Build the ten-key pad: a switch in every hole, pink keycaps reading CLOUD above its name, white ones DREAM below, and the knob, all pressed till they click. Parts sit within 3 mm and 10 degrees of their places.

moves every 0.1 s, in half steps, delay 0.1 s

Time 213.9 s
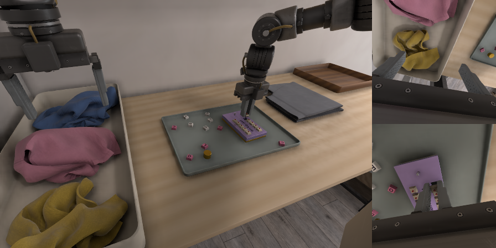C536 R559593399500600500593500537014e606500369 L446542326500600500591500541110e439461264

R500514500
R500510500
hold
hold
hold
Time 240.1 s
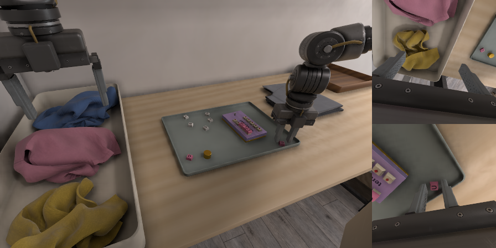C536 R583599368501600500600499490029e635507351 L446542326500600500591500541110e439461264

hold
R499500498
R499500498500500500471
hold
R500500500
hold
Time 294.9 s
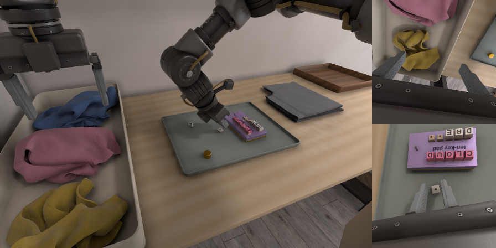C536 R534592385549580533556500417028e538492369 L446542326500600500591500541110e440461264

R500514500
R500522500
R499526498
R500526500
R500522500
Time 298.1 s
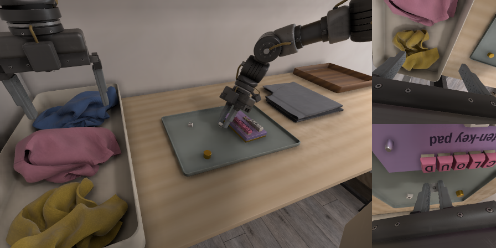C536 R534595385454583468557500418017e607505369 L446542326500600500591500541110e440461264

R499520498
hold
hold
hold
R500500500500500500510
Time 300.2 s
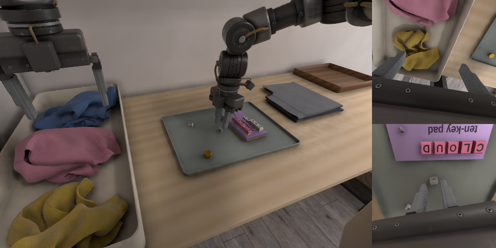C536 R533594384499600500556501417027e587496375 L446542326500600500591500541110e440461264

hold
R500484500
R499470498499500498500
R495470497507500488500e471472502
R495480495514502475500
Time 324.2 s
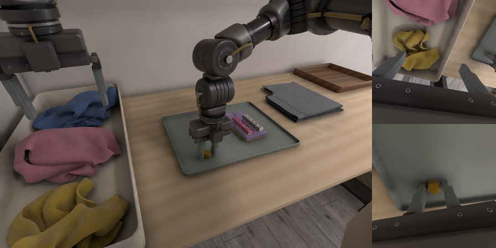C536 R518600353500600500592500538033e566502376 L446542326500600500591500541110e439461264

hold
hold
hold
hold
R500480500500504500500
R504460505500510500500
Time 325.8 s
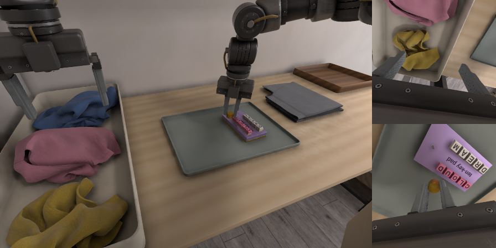C536 R542586392500600499591500460023e595496373 L446542326500600500591500541110e439461264

R541518563502536499500
R524520541502526499500
R510514520
hold
R499500498500500500500
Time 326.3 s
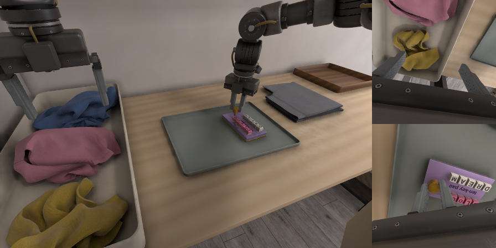C536 R550590404500600500579500439023e597498372 L446542326500600500591500541110e439461264

hold
hold
hold
R498504499
R498510499
R498512499e494496502
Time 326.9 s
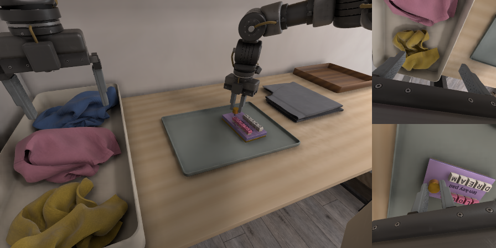C536 R550590403500600500579500439023e597499372 L446542326500600500591500541110e439461264

R499512498e496498501
R499514498
R499518498
R499518498
R499518498
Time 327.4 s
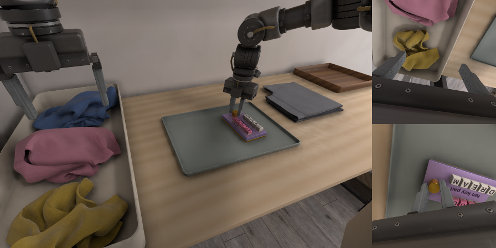C536 R550593403500600500579500439023e596499373 L446542326500600500591500541110e439461264

R499526498
R499532498
hold
hold
hold
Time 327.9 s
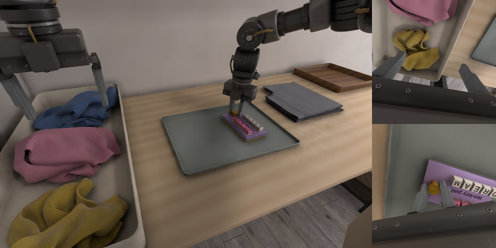C536 R550596403500600500579500439023e595500373 L446542326500600500591500541110e439461264

R500508500
R500502500500500500510
R500500500500500500505
hold
R502498499
R502496499
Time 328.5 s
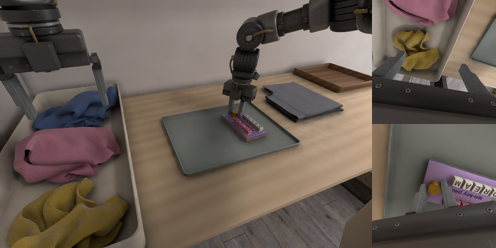C536 R550596403500600500579500439028e596500373 L446542326500600500591500541110e439461264

R500486500
R500470500500500500532
R500450500
R499434496
R500422492e509460493
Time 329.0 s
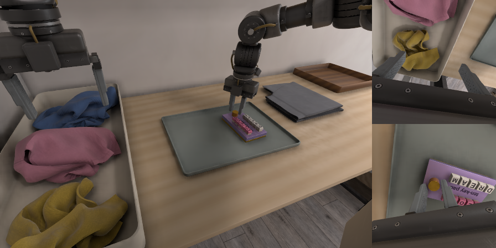C536 R550590403500600500579500439035e597498372 L446542326500600500591500541110e439461264

R503420487e514454492
R504424478e516454489
R504438472e516460489
R506460471e516474489
R506476476
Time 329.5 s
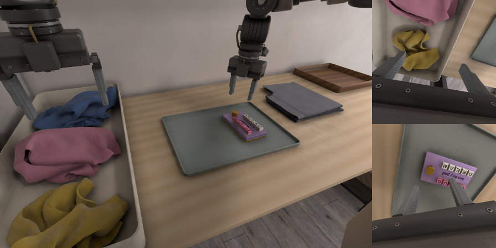C536 R551572399500600501579501439060e601488370 L446543326500600500591500541110e439461264

R503490482
hold
hold
hold
hold
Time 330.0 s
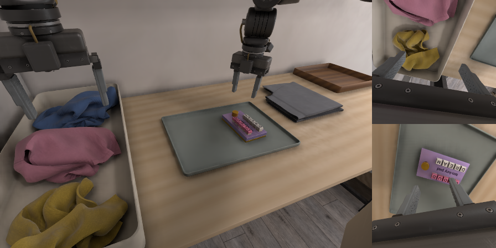C536 R551569396500600500579500439060e603486369 L446542326500600500591500541110e439461264

hold
hold
hold
hold
hold
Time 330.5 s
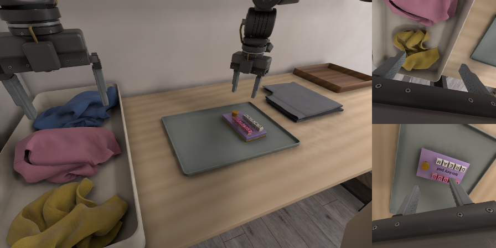C536 R551569396500600500579500439060e603486369 L446542326500600500591500541110e439461264

R500500500
done
